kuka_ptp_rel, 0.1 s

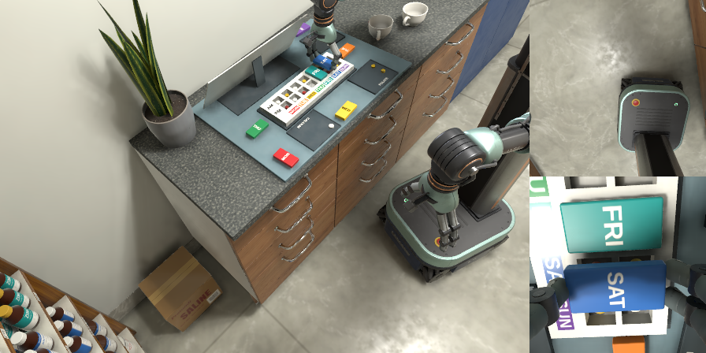R joints -1 33 95 33 -93 73, 413 -413 68, 0 0 -100, 35 -94 0, 67, tips 0 -44 145, 12 40 146, -12 41 147. L joints 20 1 87 1 -108 90, 522 241 124, 0 0 -100, 0 -100 0, 126, tips 0 75 145, 12 -74 147, -12 -74 147. Torso joints 932. Base. Camera 931 496 918, -14 -56 -82, -90 41 -13

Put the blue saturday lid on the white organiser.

R: PTP_REL {A1 0.10, A2 -0.29, A3 -0.40, A4 -0.30, A5 0.23, A6 -0.24}
R: GRIP(52.3)
